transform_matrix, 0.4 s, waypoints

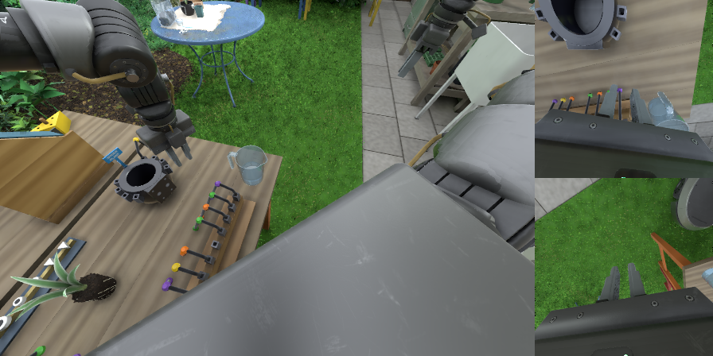R 395 -705 262, 12 7 -99, -54 84 0, 16. L 503 6 161, -2 4 -100, 31 -95 -5, 24. Base. Camera 110 -36 553, 46 -28 -84, -51 -86 0
right matrix: -0.837 -0.535 0.117 0.395 -0.530 0.845 0.073 -0.705 -0.138 -0.001 -0.990 0.262; gripper: 0.016
left matrix: 0.950 0.312 -0.024 0.503 0.313 -0.949 0.042 0.006 -0.010 -0.047 -0.999 0.161; gripper: 0.024
base: 0.000 0.000 0.000

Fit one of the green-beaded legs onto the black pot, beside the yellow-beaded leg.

right matrix: -0.837 -0.535 0.117 0.395 -0.530 0.845 0.073 -0.704 -0.138 -0.001 -0.990 0.262
left matrix: 0.724 0.689 -0.030 0.342 0.688 -0.725 -0.020 -0.049 -0.035 -0.006 -0.999 0.156
